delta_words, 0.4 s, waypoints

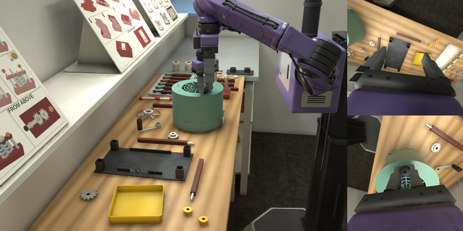R 108 521 1397, 0 100 1, -91 0 -41, 26. L 96 352 1084, 0 100 0, -6 0 -100, 94. Base. Camera 704, -1 41 91, 100 3 0

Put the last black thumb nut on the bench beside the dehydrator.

R up 2 near 1 ccw 54 close 26 L near 1 B500500500
